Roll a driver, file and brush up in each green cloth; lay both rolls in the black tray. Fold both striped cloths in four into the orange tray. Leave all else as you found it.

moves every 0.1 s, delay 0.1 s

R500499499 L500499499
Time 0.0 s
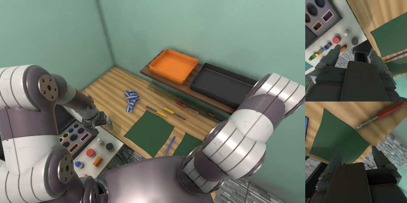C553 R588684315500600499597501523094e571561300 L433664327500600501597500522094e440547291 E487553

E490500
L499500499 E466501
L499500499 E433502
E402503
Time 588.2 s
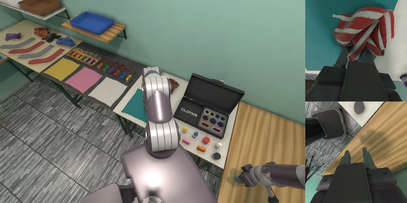C557 R610693260499600500591501542040e594570244 L496739386500600500586500449046e499617359 E566557

hold
hold
hold
L499499499500500500490
L498500500500500500490
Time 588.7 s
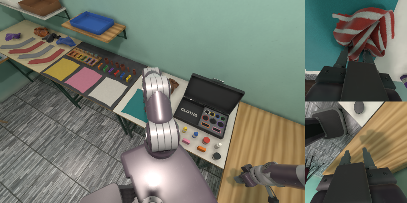C557 R610693260499600500591501542040e594570244 L496739386500600500586500449046e499617359 E566557

L498500500500500499490
L499500499500500499492
hold
hold
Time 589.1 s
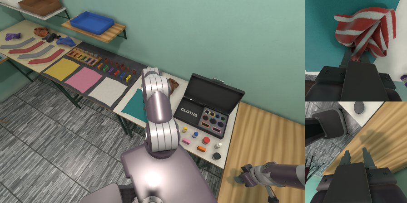C557 R610693260499600500591501542040e594570244 L495739387501600500586499449028e499618359 E566557

L500498499500500500492
hold
hold
L499499499
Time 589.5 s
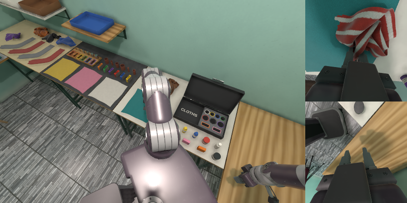C557 R610693260499600500591501542040e594570244 L495739387501600500586499449020e499618359 E566557

L499499499500500500493
hold
hold
L500499499501500500495
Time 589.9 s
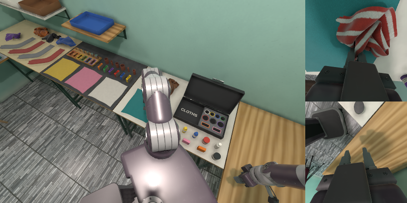C557 R610693260499600500591501542040e594570244 L495739387501600500586499449013e499618359 E566557

hold
L500499499500500500500
hold
L500499499500500500495
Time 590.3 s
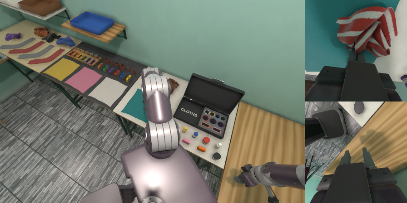C557 R610693260499600500591501542040e594570244 L495739387501600500586500449007e499618359 E566557

hold
hold
hold
hold
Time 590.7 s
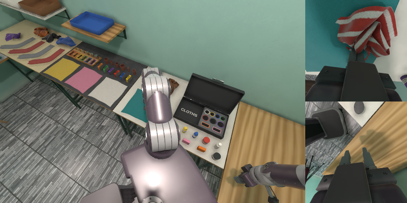C557 R610693260499600500591501542040e594570244 L495739387501600500586500449006e499618359 E566557

hold
hold
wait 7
L499494499
L500488499
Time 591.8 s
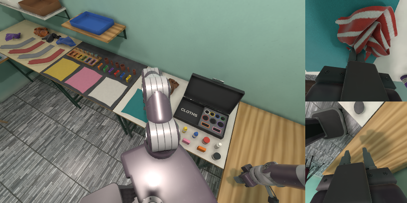C557 R610693260499600500591501542040e594570244 L495738387500600500586500449006e499617359 E566557

L500485500
L500485500
L500482500
L501478501
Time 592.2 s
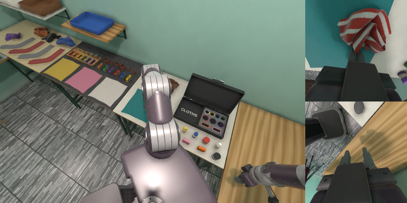C557 R610693260499600500591501542040e594570244 L496732387500600501586500449006e499610359 E566557

L501477500
L501477500
L501476500
L501476500
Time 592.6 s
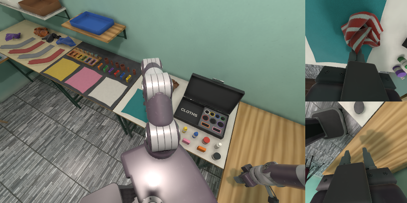C557 R610693260499600500591501542040e594570244 L496721388500600501586500449006e500601358 E566557

L501477500
L501479500
L501487500
L500495499
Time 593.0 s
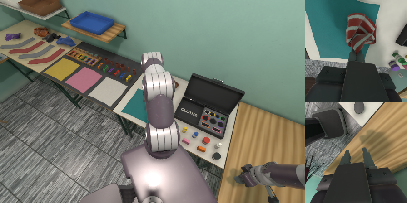C557 R610693260499600500591501542040e594570244 L497713388501600500586500449006e500594357 E566557

hold
L499499499
hold
hold
hold
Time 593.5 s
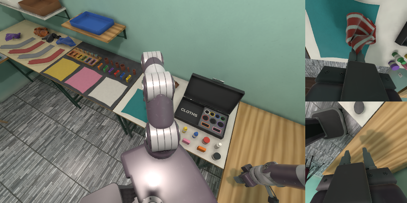C557 R610693260499600500591501542040e594570244 L497713388501600500586500449006e500594356 E566557

hold
hold
hold
hold
hold
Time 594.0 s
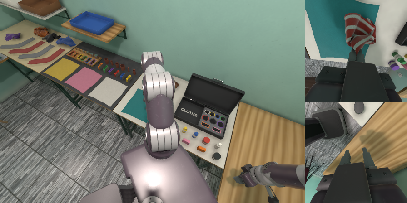C557 R610693260499600500591501542040e594570244 L497713388501600500586500449006e500594356 E566557

hold
hold
hold
hold
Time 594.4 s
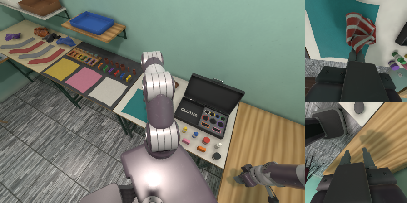C557 R610693260499600500591501542040e594570244 L497713388501600500586500449006e500594357 E566557

hold
hold
hold
hold
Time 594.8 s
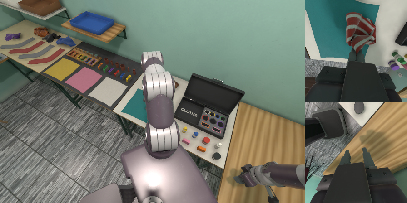C557 R610693260499600500591501542040e594570244 L497713388501600500586500449006e500594357 E566557

L500477499
L501455498
L501447497
L501448497
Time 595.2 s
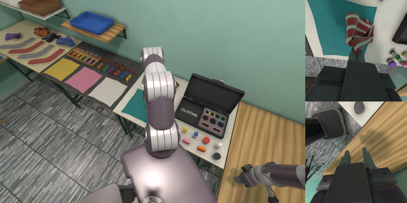C557 R610693260499600500591501542040e594570244 L497701388500600501586500449006e501581352 E566557

L500448498
R500499499 L500448499
L501448498
L501448497
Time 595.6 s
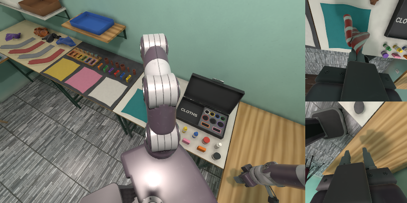C557 R610693260499600500591501542040e594570244 L497679388500600501586500449006e502564343 E566557

L500452492499502500500
L500457486499504500500
L500459484500504500500
L499459484500504500500
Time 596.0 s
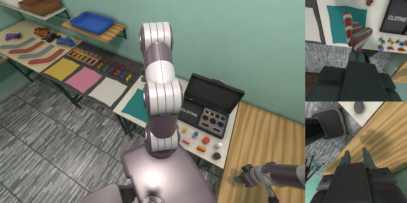C557 R610693260499600500591501542040e594570244 L498659384500600501584500446006e503552332 E566557

L499459484499505500500
L499459484499505500500
L500459484499504500500
L500462484499504499500
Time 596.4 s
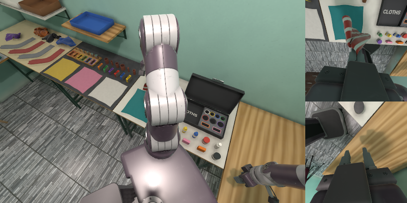C557 R610693260499600500591501542040e594570244 L498641378500600501580501440006e505543320 E566557

L500476490
L499491496
L499498499
hold
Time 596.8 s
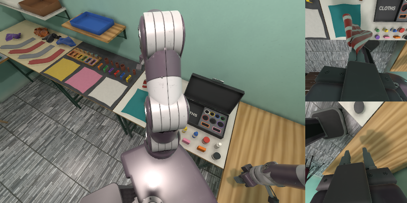C557 R610693260499600500591501542040e594570244 L498633375501600500579500438006e505540316 E566557

hold
hold
hold
hold
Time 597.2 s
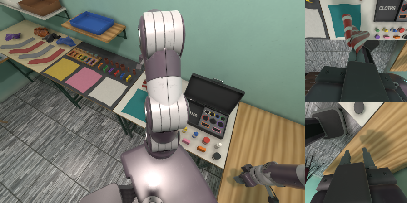C557 R610693260499600500591501542040e594570244 L498633375501600500579499438006e505540316 E566557

hold
hold
hold
hold
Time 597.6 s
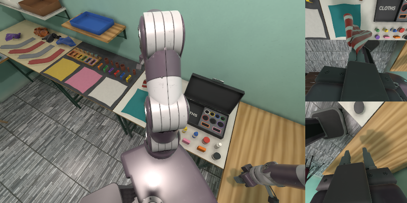C557 R610693260500600500591501542040e594570244 L498633375501600500579499438006e505540316 E566557

hold
hold
hold
hold
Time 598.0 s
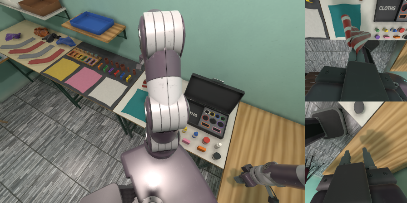C557 R610693260499600500591501542040e594570244 L498633375501600500579500438006e505540316 E566557

hold
hold
hold
hold
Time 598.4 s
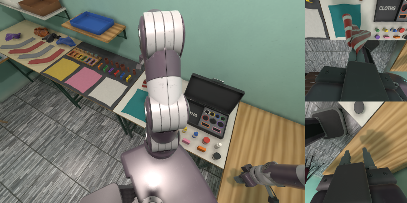C557 R610693260499600500591501542040e594570244 L498633375501600500579500438006e505540316 E566557

hold
hold
hold
hold
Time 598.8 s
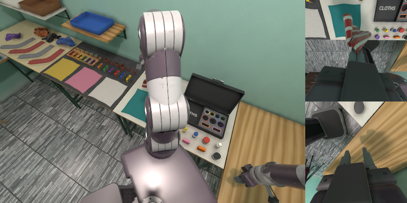C557 R610693260500600500591501542040e594570244 L498633375501600500579499438006e505540316 E566557

hold
hold
hold
hold
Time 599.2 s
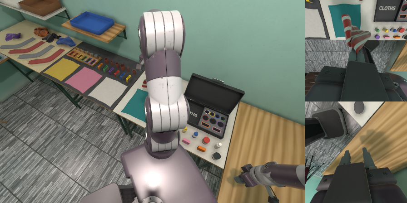C557 R610693260499600500591501542040e594570244 L498633375501600500579500438006e505540316 E566557

hold
hold
hold
L502499497500502500500
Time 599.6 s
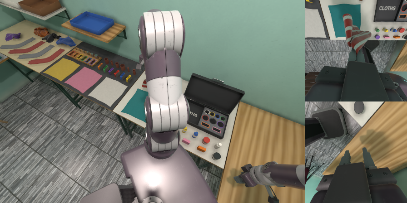C557 R610693260499600500591501542040e594570244 L498633375501600500579499438006e505540316 E566557

L514499491500507500500
L527499485500512500500
L533498482500515500500
L534498482500515500500
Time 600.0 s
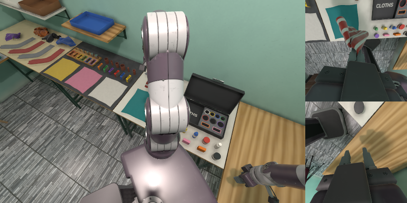C557 R610693260500600500591501542040e594570244 L506633371500600500570500429006e509539311 E566557

L534499482500515499500
L532499482500515499500
L529499483500516499500
L526499483499516499500
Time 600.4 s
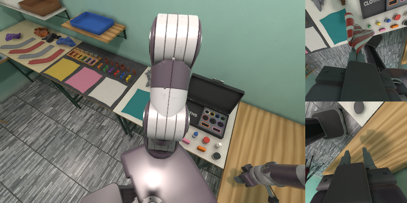C557 R610693260499600500591501542040e593570244 L520633364500600501552501414006e512538306 E566557

L525499483499516499500
L525499483500516499500
L525498483500516499500
L524498483500516500500
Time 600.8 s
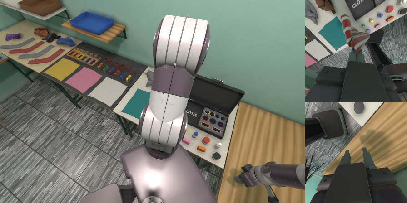C557 R610693260500600500591501542040e593570244 L532633357500600501529501404006e514537302 E566557

L524499484500516500500
L525499484500516499500
L525499484499516499500
L524499483499516499500
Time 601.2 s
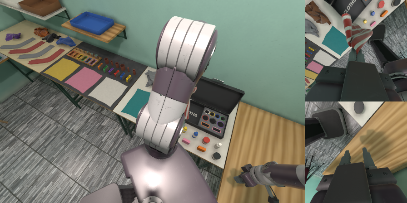C557 R610693260499600500591501542040e593570244 L543633351500600501506501400006e516537300 E566557

L523499482500516499500
L522499481500515499500
L521499480500515499500
L521499480500515499500
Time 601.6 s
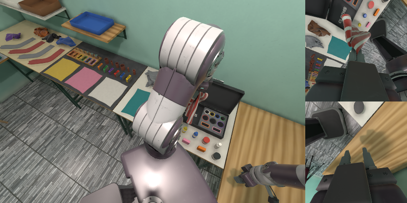C557 R610693260499600500591501542040e593570244 L553633343500600501482501402006e517537298 E566557

L521498480499515500500
L521498480499515500500
L521499480500515499500
L521499480500514499500
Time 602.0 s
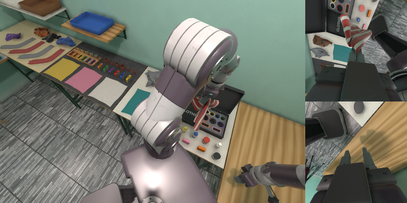C557 R610693260499600500591501542040e593570244 L563633335500600501460500408006e520537297 E566557

L521499480499514499500
L520499481499514499500
L512499488500509500500
hold
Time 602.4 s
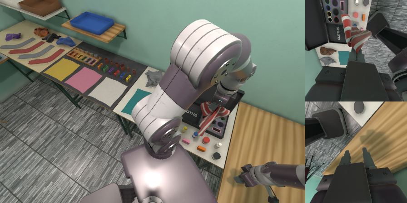C557 R610693260499600500591501542040e593570244 L572633327500600500443500418006e523537297 E566557

hold
hold
hold
L500499499
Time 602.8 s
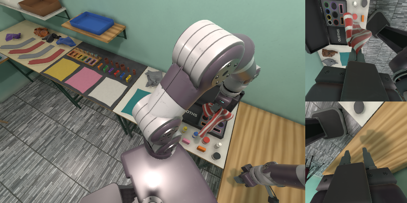C557 R610693260499600500591501542040e593570244 L572633327500600500442500419006e523537296 E566557

hold
B500500497
B501499490
B503499480
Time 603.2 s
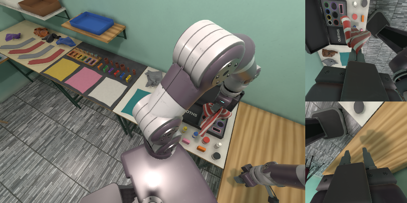C557 R610693260499600500591501542040e593570244 L572633327500600500442500419006e523537296 E566557

B504499469
B505498460
B506497452
B506496444
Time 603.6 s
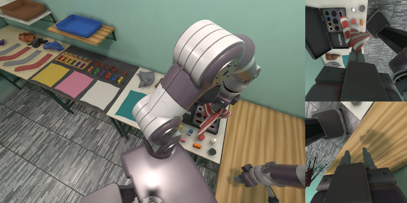C557 R610693260499600500591501542040e594570242 L572633327500600500442500419006e525537296 E566557

B507496436
B508496431
B509496427
B509495424
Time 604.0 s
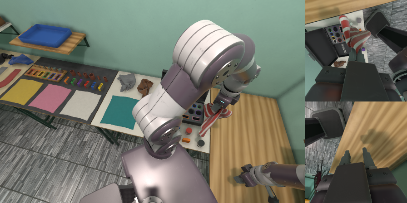C557 R610693260499600500591501542040e594570242 L572633327500600500442500419006e525537296 E566557

B509495422
B509495421
B509496422
B509496425
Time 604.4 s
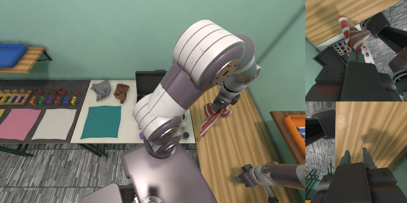C557 R610693260499600500591501542040e594570242 L572633327500600500442500419006e525537296 E566557

B508496429
B507496434
B507496440
L499499499500500499500 B507497447
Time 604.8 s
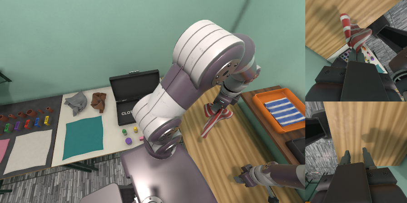C557 R610693260499600500591501542040e594570242 L572633327500600500442500419006e524537296 E566557

L499499499 B505497455
B504498464
B503499473
B502499484
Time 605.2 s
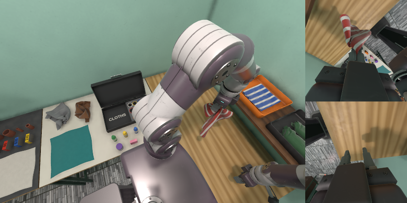C557 R610693260499600500591501542040e593570244 L572633327501600500442501419006e523537297 E566557

B501499494
hold
hold
hold
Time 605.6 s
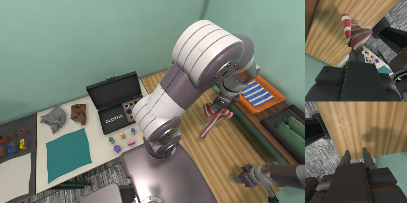C557 R610693260499600500591501542040e593570244 L572633327501600500442501419006e523537296 E566557

hold
E491500
E468500
E436499
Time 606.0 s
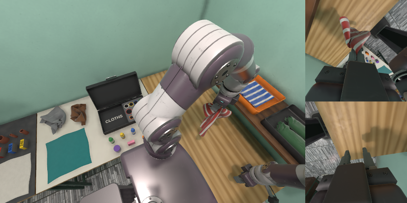C557 R609693262499600500590501544040e593570246 L570633328501600500444501417006e521537297 E565557

E404498
E377498
E359498
E352498
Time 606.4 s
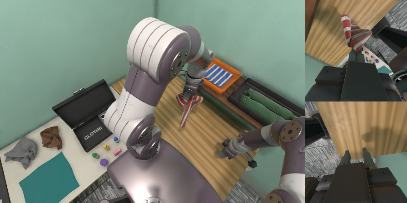C557 R588694304500600500564501577040e579570283 L525633348500600501483501402006e493537299 E540557

E356498
E371498
E396498
E428498
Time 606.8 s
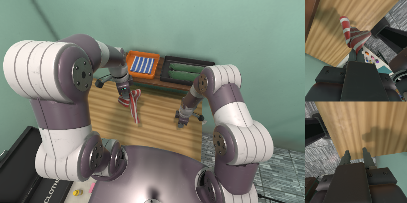C556 R531694341500600499508501600040e536570318 L454633340500600501543501410006e456537282 E505556

hold
hold
hold
hold
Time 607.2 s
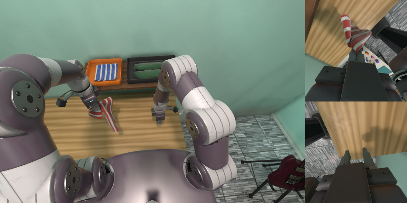C556 R510694344500600499489501599040e520570323 L435633330500600501559501419006e448537273 E494556

hold
hold
hold
hold
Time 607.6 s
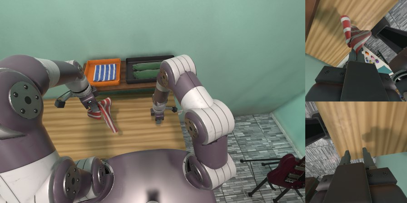C556 R510694344500600499489501599040e519570323 L435634329500600501559501419006e448537273 E494556

hold
R501503499e500504500 L501503499e500504500
R501511499e500512500 L501511499e500512500
R500518499e500519500 L500518499e500519500
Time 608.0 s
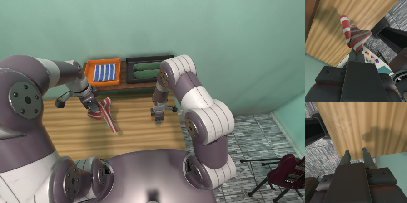C556 R510694344500600499489501599040e519572324 L435634330500600501559501419006e448538273 E494556

R500523499e499524501 L500523499e500522501
R500526499e499526502 L501526499e499522503
R501523499e500523501 L501523499e500521501
R501520499e500520500 L501519498e500521499
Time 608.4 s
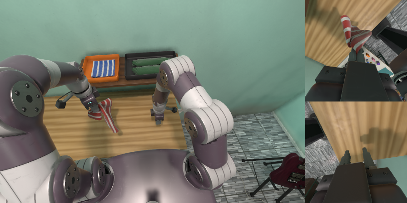C556 R510696344500600499489501599040e519573324 L435635330500600501559500419006e447539274 E494556

R500518499e500519500 L501517498e500520499
R500515499e501517498 L500514499e500519498
R501507499e502510497 L500507499e501513498
R501501499
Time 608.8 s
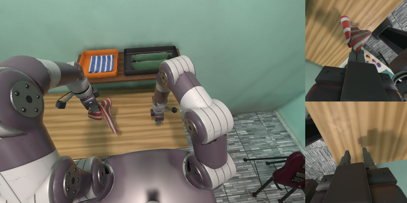C556 R510694344500600499489501599040e520571323 L435634329500600501559501419006e448538273 E494556

hold
L501500499
hold
hold
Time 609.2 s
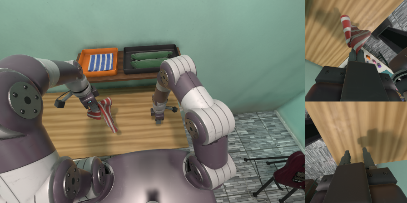C556 R510694344500600499489501599040e519570323 L435633329500600501559501419006e448537273 E494556

hold
hold
hold
hold
